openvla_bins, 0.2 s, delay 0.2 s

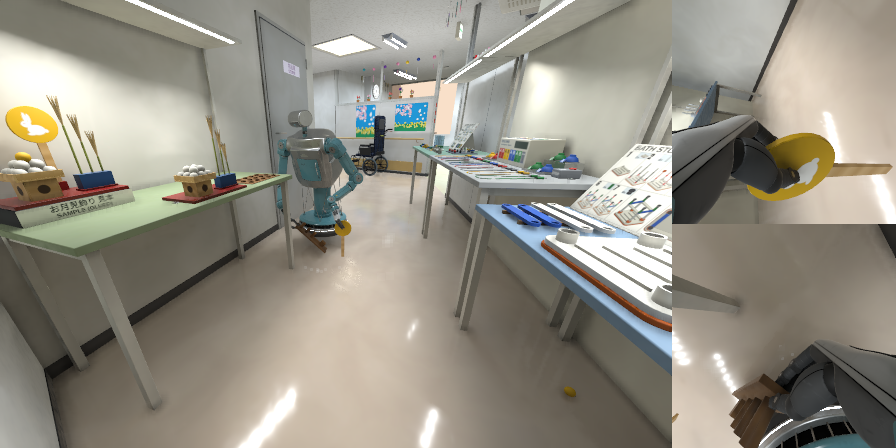R -327 21 2049, 87 49 2, -44 78 44, 7, tips 14 32 124, 20 54 125, 5 55 125. L 48 24 1849, 49 81 31, -2 -35 94, 4, tips 15 -34 125, 21 -53 126, 5 -54 125. Base. Camera 1036, -1 -93 -37

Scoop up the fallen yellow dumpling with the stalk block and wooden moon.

128 128 128 128 128 128 0 128 128 128 128 128 128 128 128 128 128 128 128 128 128 128 0 128 128 128 128 128 128 128 128 128 129 128 128
